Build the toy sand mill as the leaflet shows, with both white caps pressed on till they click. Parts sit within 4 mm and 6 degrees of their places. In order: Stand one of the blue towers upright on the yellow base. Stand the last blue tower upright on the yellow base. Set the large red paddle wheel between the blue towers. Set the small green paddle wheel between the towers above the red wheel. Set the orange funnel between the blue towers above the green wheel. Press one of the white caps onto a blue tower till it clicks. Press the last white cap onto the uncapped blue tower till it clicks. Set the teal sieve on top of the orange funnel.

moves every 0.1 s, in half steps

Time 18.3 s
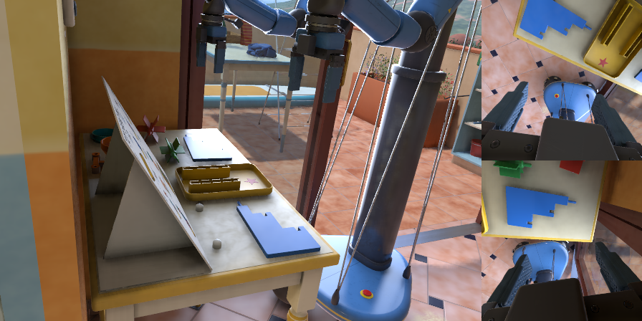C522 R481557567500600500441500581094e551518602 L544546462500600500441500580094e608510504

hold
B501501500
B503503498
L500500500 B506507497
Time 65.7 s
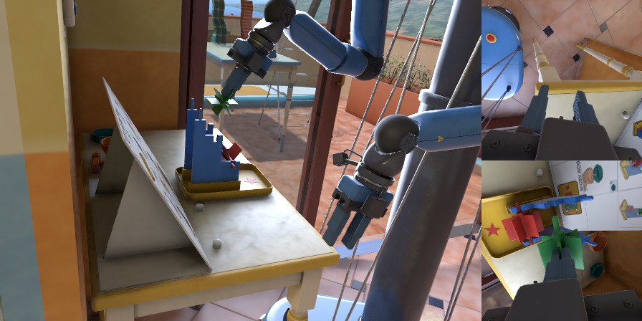C522 R497559489453587484418450471002e592536534 L559606413471596493410471467038e651530434

R479552444
R475554474
R482542490497500500500
R490524497
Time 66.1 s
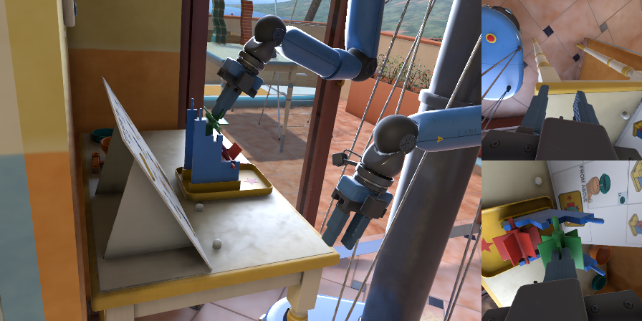C522 R493569484453587483418450471002e588536533 L559606413471596493410471467038e651530434

R496510499
hold
hold
hold
R500504500
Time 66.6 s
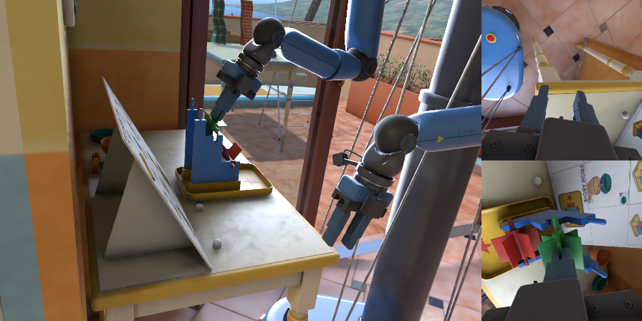C522 R493570484453587483418450471002e588536533 L559606413471596493410471467038e651530434

R500508500
R500510500
R501510498500498500500
R501510498
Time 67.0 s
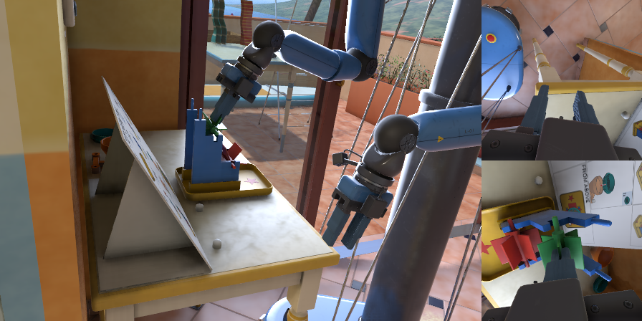C522 R493572484453587483419450470002e588536533 L559606413471596493410471467038e651530434

R500510500
R500510500
R500510500
R500510500
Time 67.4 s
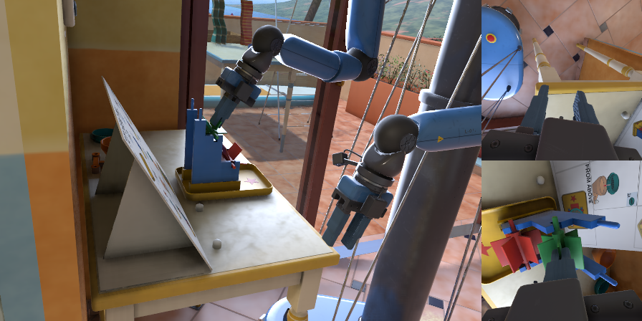C522 R493575484453587482419450470002e588536534 L559606413471596493410471467038e651530434

R500510500
R500510500
R500508500
R500504500
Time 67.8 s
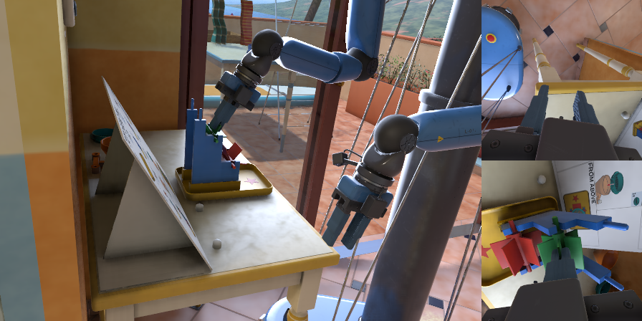C522 R492577484453587482419450470002e589536534 L559606413471596493410471467038e651530434

hold
hold
R500502500498500499518
hold
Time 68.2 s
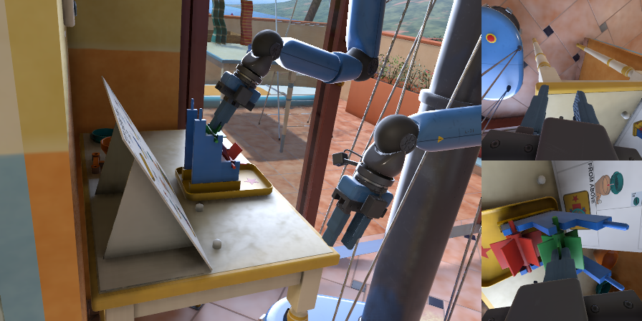C522 R492577484453586482419450471002e589536534 L559606413471596493410471467038e651530434

hold
hold
hold
hold
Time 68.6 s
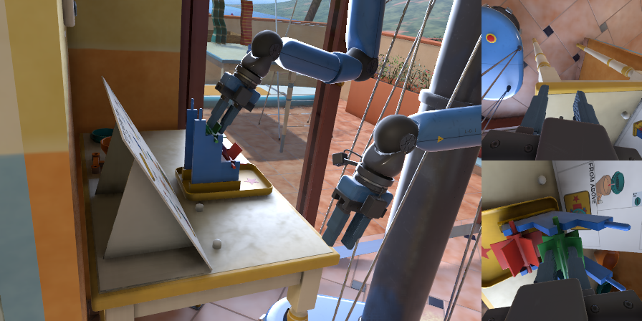C522 R492577483453587482419450471020e589536534 L559606413471596493410471467038e651530434

R502494501
R506488502
R512478505
R519466508
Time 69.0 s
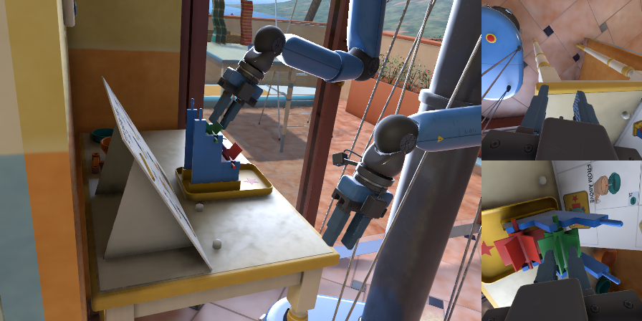C522 R494573484453587482419450471020e589536534 L559606413471596493410471467038e651530434

R523452516498504499500
R523436532493510496500
R510440545485518496500
R486462551481522492500
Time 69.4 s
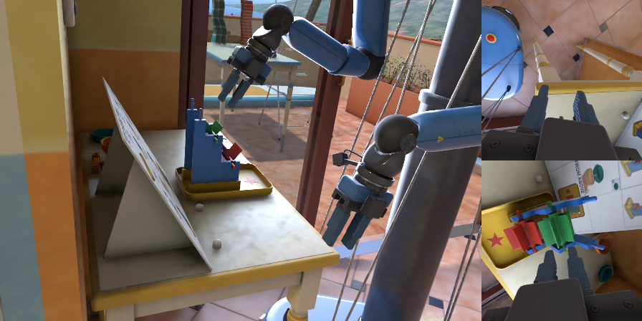C522 R498561492454586480415450483020e594535535 L559606413471596493410471467038e651530434

R464484553479524491540
R446498549478526492540
R437512544479526491540
R431520539478526489540
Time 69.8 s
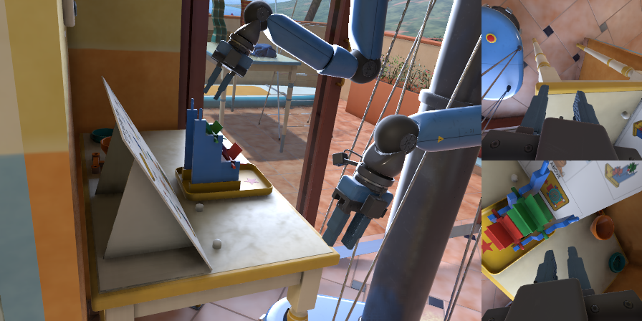C522 R486562503456586474411456508026e589537528 L559606413471596493410471467038e651530434

R426524533478526489540
R422528529480526489540
R417534522480526489540
R415536515480524489534
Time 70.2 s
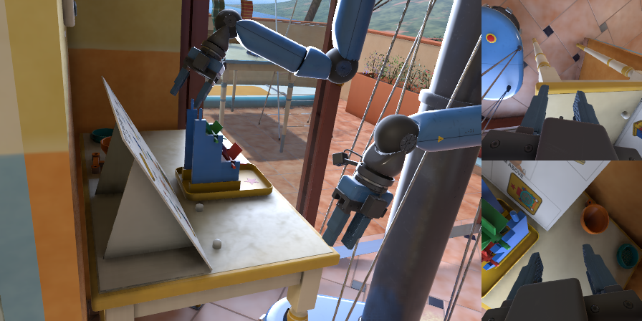C522 R468569508457584468411467532063e573537526 L559606413471596493410471467038e651530434

R413538508479524488500
R411540501479526488500
R410544496480526489500
R411546491480524489500
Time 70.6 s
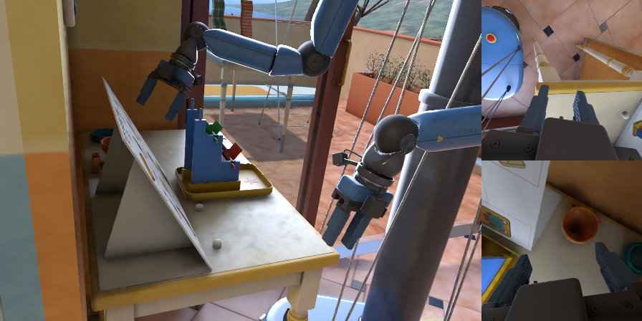C522 R450577509458583463416480550094e554535527 L559606413471596493410471467038e651530434

R416546485482522488500
R423544480483522489500
R433542478485518490500
R450540479488514493500
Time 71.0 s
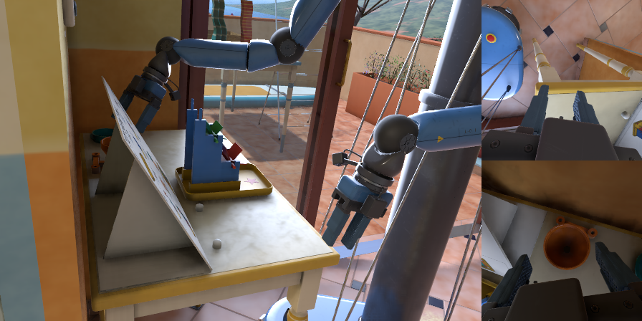C522 R433587505460581458424496565094e535528527 L559606413471596493410471467038e651530434

R467532483494510495500
R483522486
R494512492500502500500
hold
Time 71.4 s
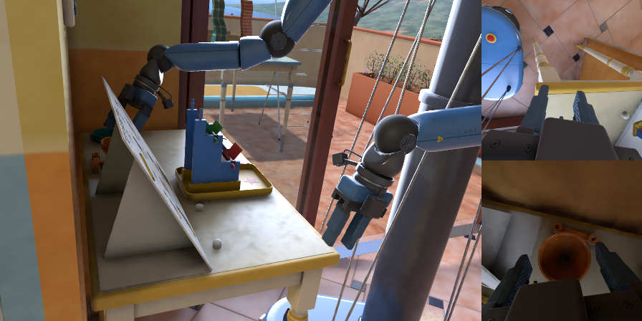C522 R428593503460581457427500568094e528525527 L559606413471596493410471467038e651530434

R501500498
hold
R500500500
R498504499500498500500
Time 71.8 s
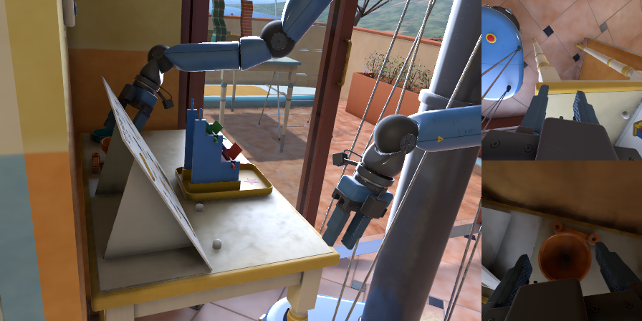C522 R428593503460581457427500568094e529525527 L559606413471596493410471467038e651530434

R497510497
R495520496
R492528494500498500500
R492526494
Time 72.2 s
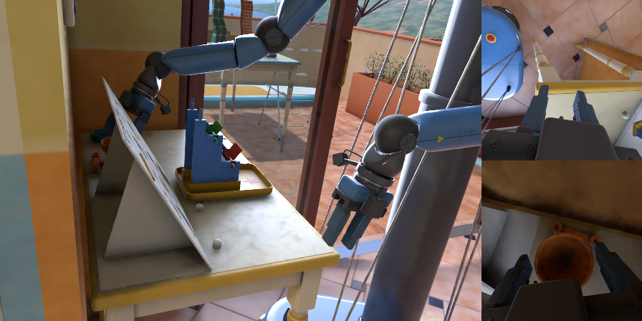C522 R426598502460581457426500567094e525522526 L559606413471596493410471467038e651530434

R495522493
R497512495
R498504499
hold
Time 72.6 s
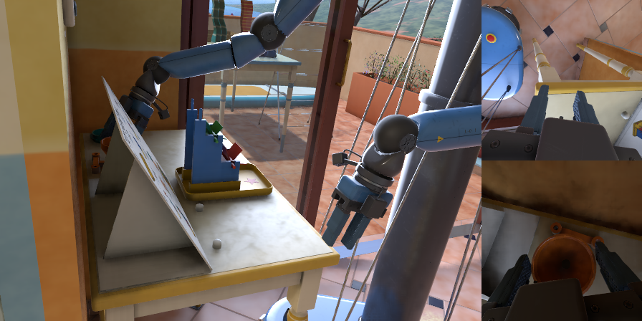C522 R425600501460581457426500567094e522520526 L559606413471596493410471467038e651530434

hold
R502500501500500500483
hold
hold
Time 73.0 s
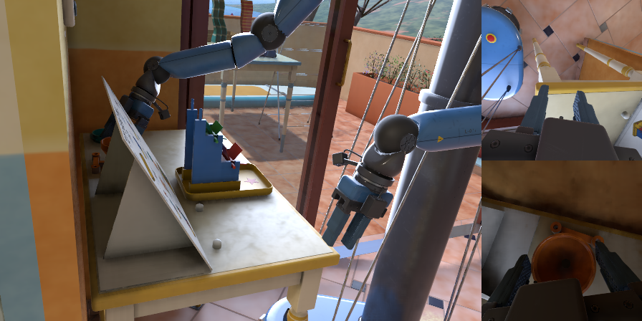C522 R426600501460581457426500567089e522520526 L559606413471596493410471467038e651530434

hold
R501498498
hold
hold
hold
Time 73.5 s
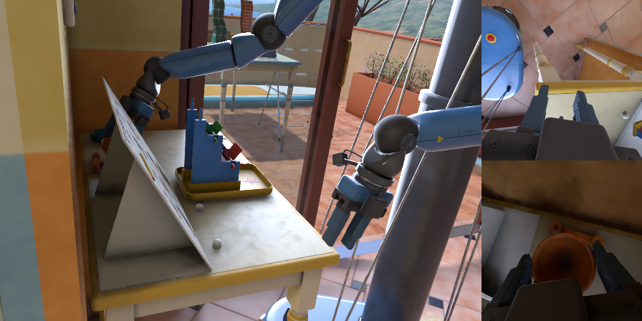C522 R426600501460581457426500567087e522521526 L559606413471596493410471467038e651530434

R502486504
R505470509
R516448516
R526430519
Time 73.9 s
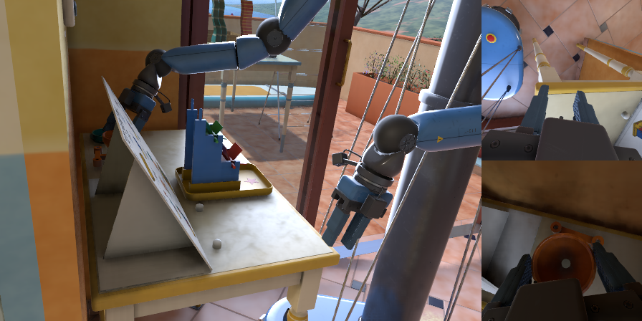C522 R427594503460581457426500567087e528524527 L559606413471596493410471467038e651530434

R536420522
R545416521
R553418518
R558422514
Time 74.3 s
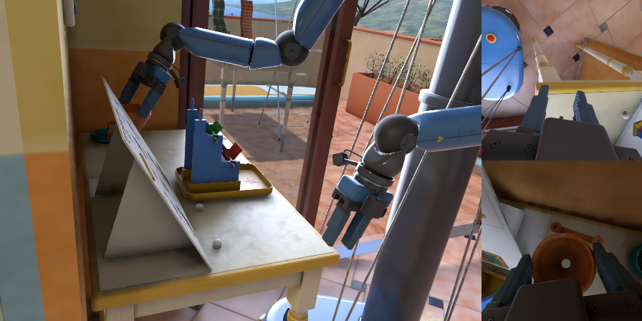C522 R437576507460581457426499568087e540530528 L559606413471596493410471467038e651530434

R562424510
R564426504
R569428498
R573432493
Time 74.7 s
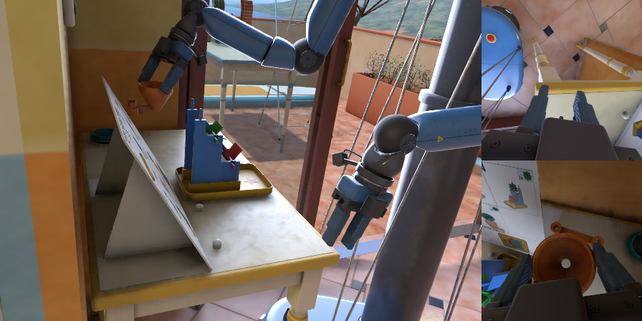C522 R451559508460581457426499568087e551534528 L559606413471596493410471467038e651530434

R574436486498498499500
R577440478
R580446470
R579454461500496500500
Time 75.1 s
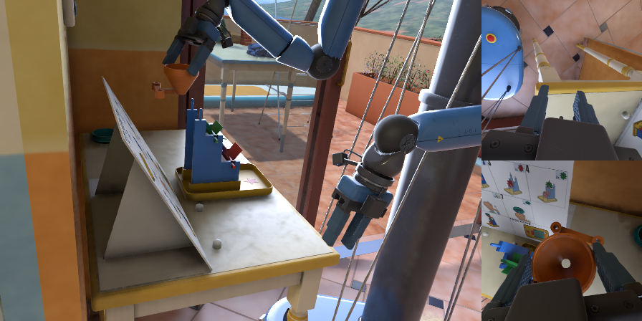C522 R468546504460581457426500568087e562537526 L559606413471596493410471467038e651530434

R578460453
R576468446498496499500
R571478442
R564490441
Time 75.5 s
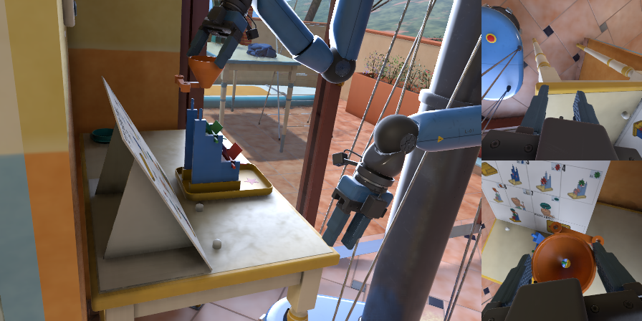C522 R485539493461581456425500566087e572537526 L559606413471596493410471467038e651530434

R550504445498496499500
R536516457
R520518473
R507516488
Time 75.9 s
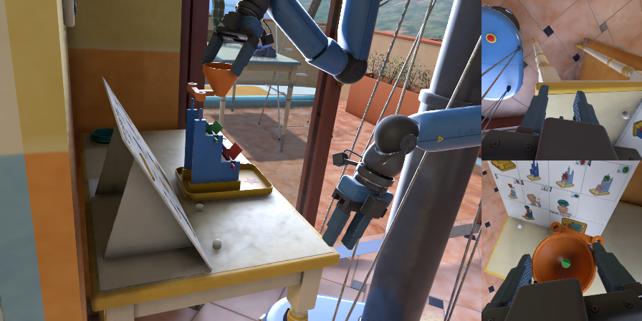C522 R493541483462581455424500565087e580537527 L559606413471596493410471467038e651530434

R503508497
hold
R500500500
hold
R500500500
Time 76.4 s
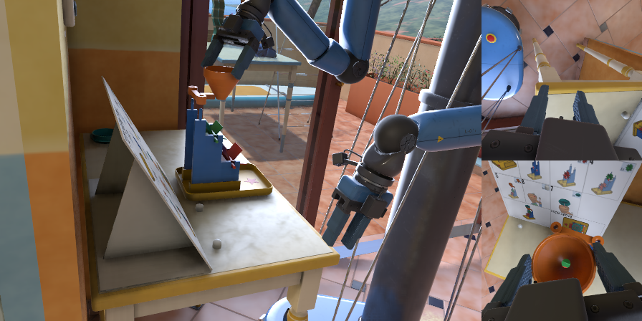C522 R493542483462581455424500565087e581537527 L559606413471596493410471467038e651530434

R500504500
R500508500
R503510500
R503510500502502501500
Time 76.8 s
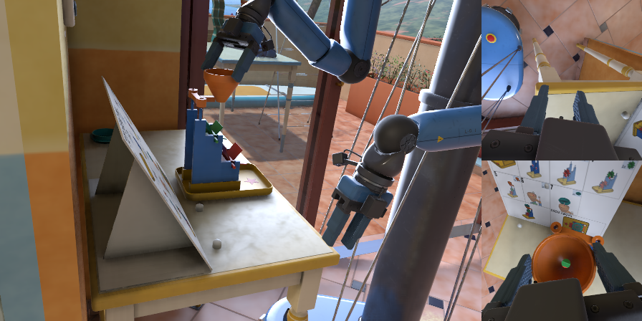C522 R494544483462581455424500565087e582537528 L559606413471596493410471467038e651530434

R500510500
R500510500
R500512500
R500512500
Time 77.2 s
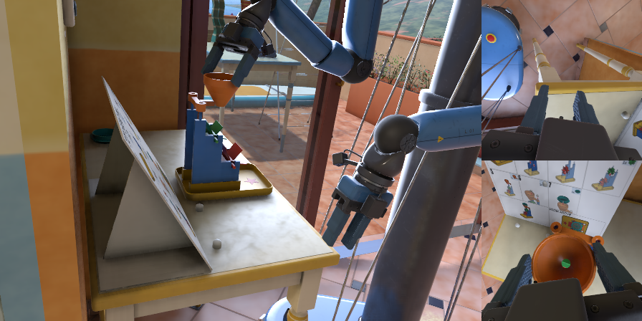C522 R494547483461581456424500565087e583537528 L559606413471596493410471467038e651530434

R500510500
R500510500
R500510500
R500510500
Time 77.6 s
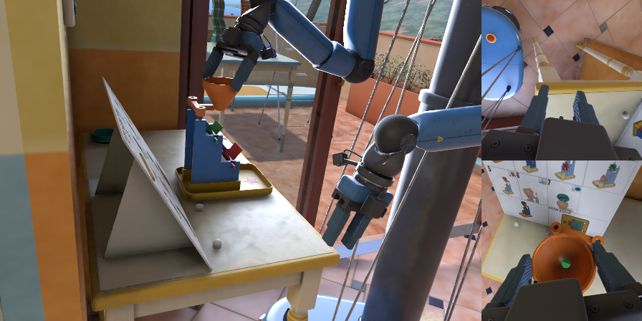C522 R493549483462581456424500565087e585537529 L559606413471596493410471467038e651530434

R500510500
R502510501
R502510501
R500510500
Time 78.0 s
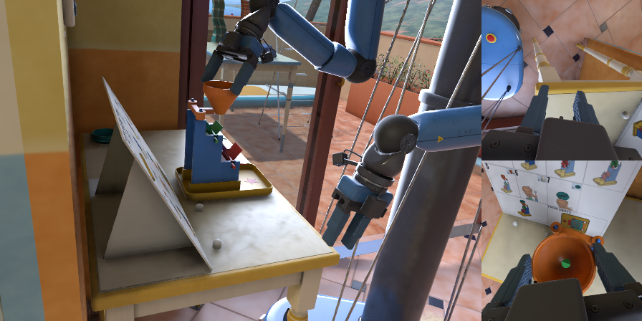C522 R494552483461581456424500565087e586537529 L559606413471596493410471467038e651530434

hold
hold
R500500500500500500500
hold
R500500500500500500514
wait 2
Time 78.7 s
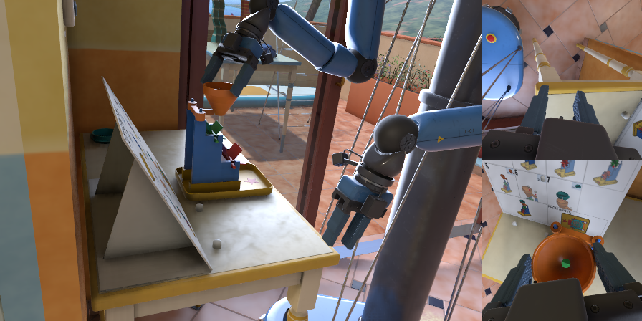C522 R494552483461581456424500565087e587537529 L559606413471596493410471467038e651530434

hold
R500498500 L497500500
R503492503 L486500501501500498500
R505482507 L470498501504500498500
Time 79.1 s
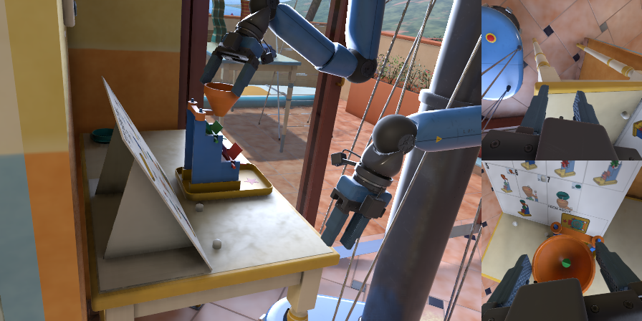C522 R494552483461581456424500565094e586537529 L558606413472596493410471467038e650530433

R507466511 L449496502507500495500
R509454520 L429494504510500490500
R502460551 L415490505516500487500
R492474582 L408488507519502487500
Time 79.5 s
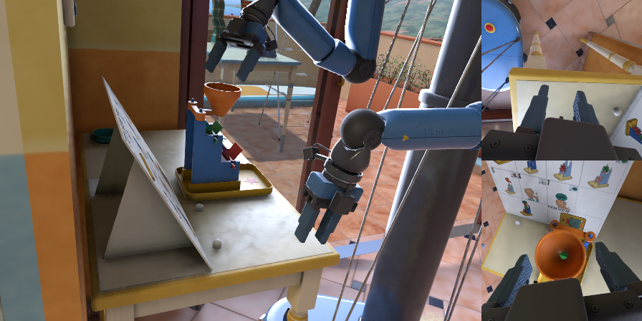C522 R495543489461581456424500565094e585537528 L543605414478597501409480465038e634536430

R482496597 L408486507517502486500
R474518600 L408484507518500484500
R471530601 L408484507517500486500
R473534599 L408488505515500489500
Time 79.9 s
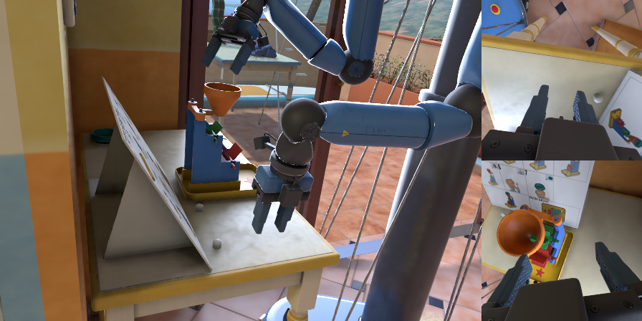C522 R492544508461581455424500565094e582537525 L525602416488598513407493464038e607537424

R473536599 L411494504511500493500
R471538598 L417500504505500497500
R471536598 L434510505
R473536599 L454520506
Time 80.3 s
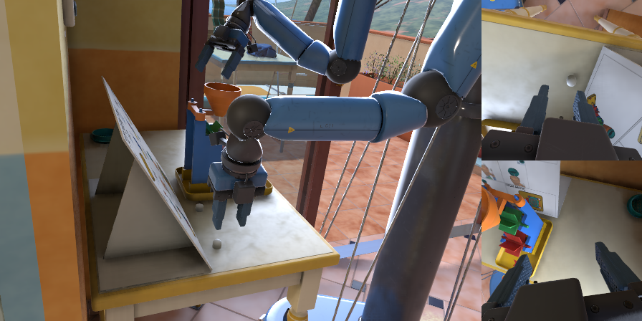C522 R485553532461581455424500565094e573537527 L505602417493598520407501464038e586533420

R474534598 L475522502
R476528589 L489516501
R481520567 L497508500
R489512545
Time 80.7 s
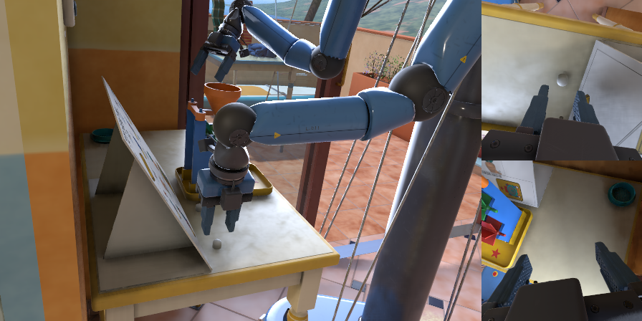C522 R480559551461581455424500565094e564537534 L501606418493598520407500464038e582531420

R495506522
hold
hold
hold
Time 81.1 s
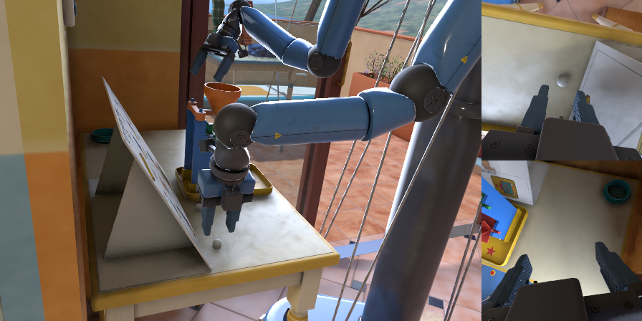C522 R479560554461581455424500565094e563536535 L501606418493598520407500464038e582531420

L500508503
L499518504
L498528506
L498536506
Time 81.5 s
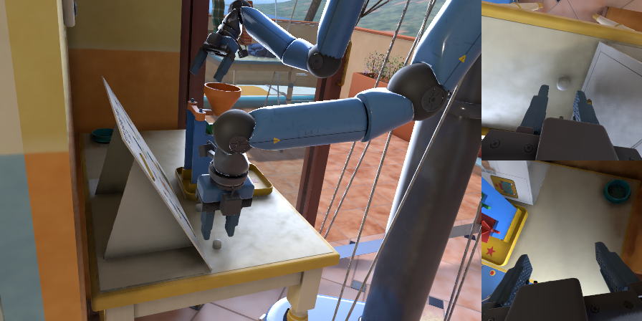C522 R479560554461581456424500565094e563536535 L501610418493598520407500464038e581530420

L499530504
L499520502
L499510502
hold
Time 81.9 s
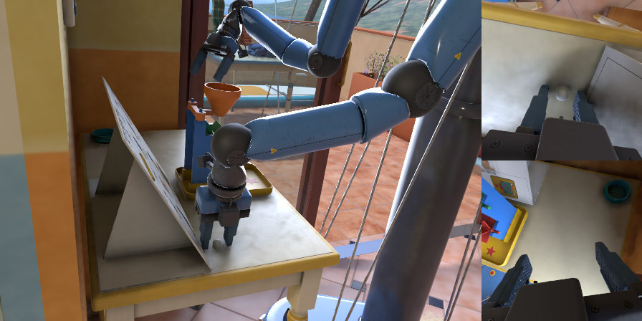C522 R479560554461581456424500565094e563536535 L500615419493598520407500464038e579529420

hold
L503500500500500500470
hold
L500500500
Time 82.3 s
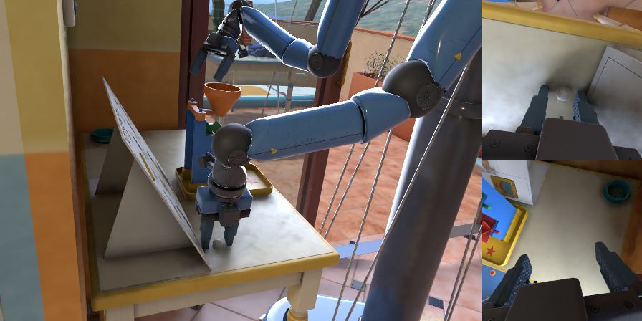C522 R479560554461581456424500565094e563536535 L501615419493598520407500464038e579530420

hold
hold
hold
hold
